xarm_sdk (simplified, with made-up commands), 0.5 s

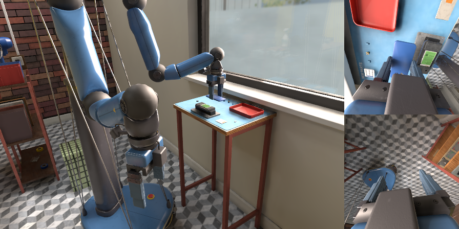R 453 -449 111, 0 0 -100, 0 -100 0, 94. L 440 363 76, 0 -1 -100, -59 -80 1, 51. Base. Camera 694 -839 495, -37 84 -39, 93 38 -6
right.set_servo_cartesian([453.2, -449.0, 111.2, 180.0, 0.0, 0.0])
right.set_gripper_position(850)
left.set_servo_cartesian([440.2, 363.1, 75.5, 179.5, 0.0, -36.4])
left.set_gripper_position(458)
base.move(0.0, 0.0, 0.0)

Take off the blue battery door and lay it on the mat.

right.set_servo_cartesian([452.7, -449.5, 111.2, 180.0, 0.0, 0.0])
left.set_servo_cartesian([445.1, 371.8, 26.9, 179.9, -0.1, -36.4])
left.set_gripper_position(369)
base.move(-0.1, 0.0, 0.0)
